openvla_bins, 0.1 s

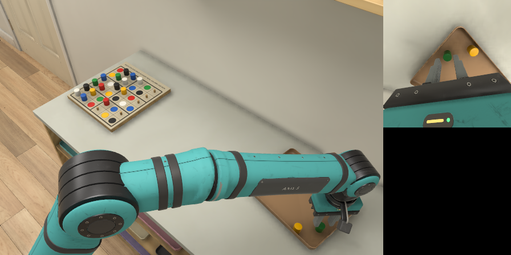R 359 254 911, 0 68 73, -100 4 -4, 30. Camera 886, 0 -69 -73

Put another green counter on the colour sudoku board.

128 130 130 128 128 128 69
